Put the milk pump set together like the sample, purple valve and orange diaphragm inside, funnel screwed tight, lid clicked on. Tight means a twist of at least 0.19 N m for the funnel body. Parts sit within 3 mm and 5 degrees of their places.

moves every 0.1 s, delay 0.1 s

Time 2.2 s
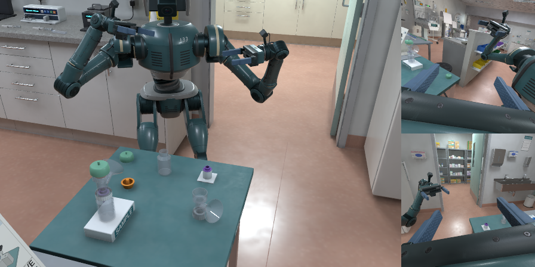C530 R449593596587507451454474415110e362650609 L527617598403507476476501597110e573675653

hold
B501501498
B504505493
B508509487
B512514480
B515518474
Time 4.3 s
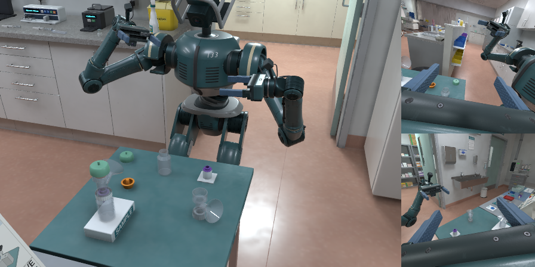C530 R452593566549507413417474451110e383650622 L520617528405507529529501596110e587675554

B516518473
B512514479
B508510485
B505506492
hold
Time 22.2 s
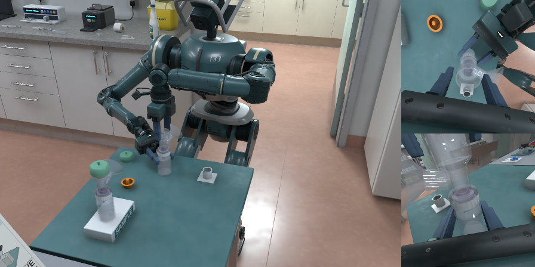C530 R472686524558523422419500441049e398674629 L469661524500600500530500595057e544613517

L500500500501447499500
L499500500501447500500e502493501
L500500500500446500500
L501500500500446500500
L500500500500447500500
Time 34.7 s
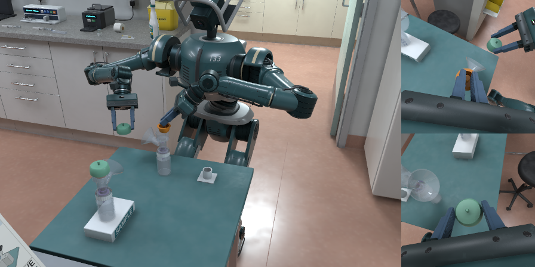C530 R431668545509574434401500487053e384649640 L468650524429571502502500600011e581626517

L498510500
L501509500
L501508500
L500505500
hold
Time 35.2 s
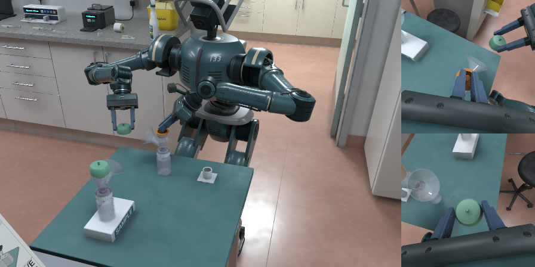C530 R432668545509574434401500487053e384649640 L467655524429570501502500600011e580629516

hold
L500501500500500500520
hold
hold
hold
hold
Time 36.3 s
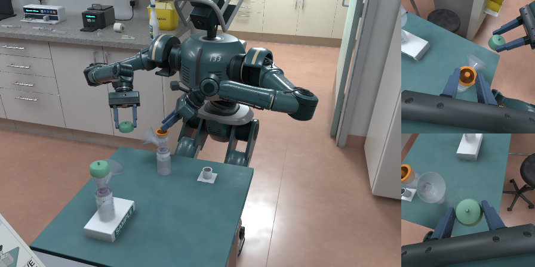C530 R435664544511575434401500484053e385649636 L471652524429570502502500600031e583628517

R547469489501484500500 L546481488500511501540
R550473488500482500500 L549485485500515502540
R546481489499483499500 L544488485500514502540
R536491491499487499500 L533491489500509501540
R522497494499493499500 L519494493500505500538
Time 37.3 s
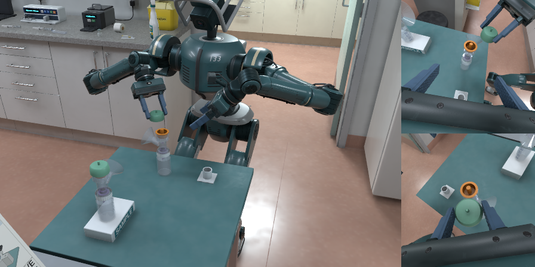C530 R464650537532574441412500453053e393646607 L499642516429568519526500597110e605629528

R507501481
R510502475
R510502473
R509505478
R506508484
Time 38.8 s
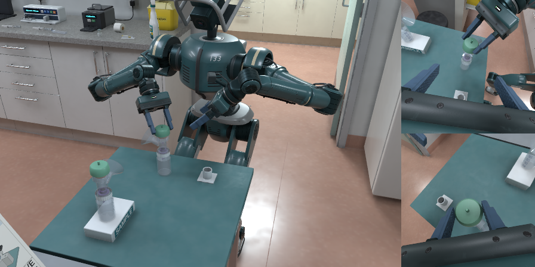C530 R470657523532573439412500453053e400649598 L499642516429568518526500597110e605629528

R499505500
R499500500
R500499500
R500499500
hold
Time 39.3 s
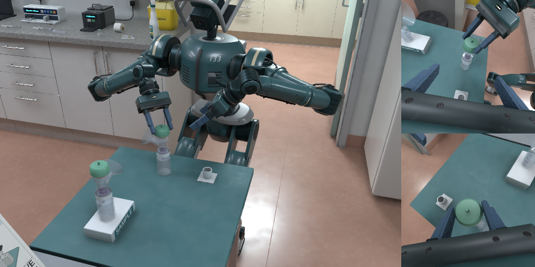C530 R470657523532574441412500453053e400649598 L499642516429568519526500597110e605629528

hold
hold
hold
R500499500500500500517
hold
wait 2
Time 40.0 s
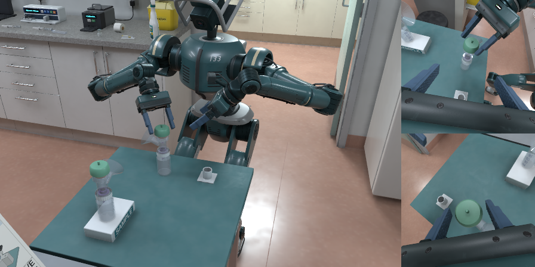C530 R470657523532574441412500453070e400648597 L499642516429568519526500597110e605629528

R498496504
R494486512
R485477520499498500521
R475472527499494499500
R465475530498489498538
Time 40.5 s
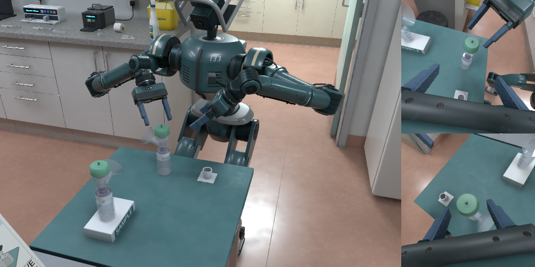C530 R465650529533574441413500451077e397646601 L499642516429568519526500597110e605629528

R457482528496484497500
R458489523496484497500
R467492517496489497500
R480495510498494498500
R492498504
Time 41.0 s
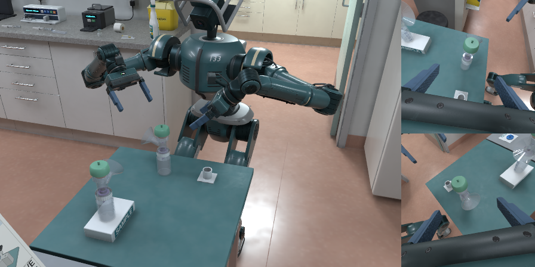C530 R445642542549568446426500432110e386646623 L499642516429568519526500597110e605629528

hold
R500500500
hold
hold
hold
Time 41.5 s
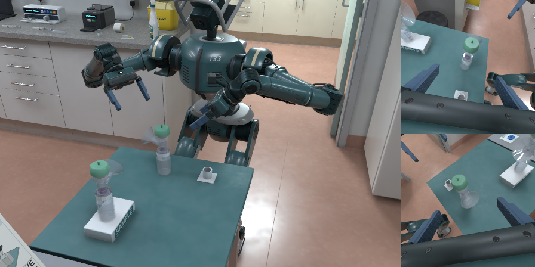C530 R444641542550568447427500432110e386646625 L499642516429568519526500597110e605629528

hold
hold
hold
hold
hold
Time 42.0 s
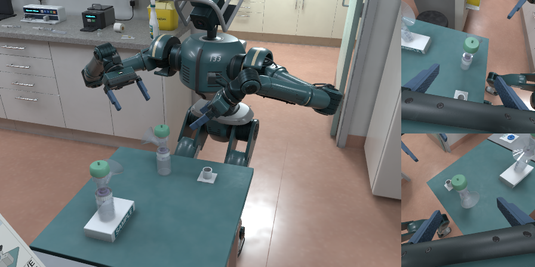C530 R444641542550568447427500432110e386646625 L499642516429568519526500597110e605629528

done
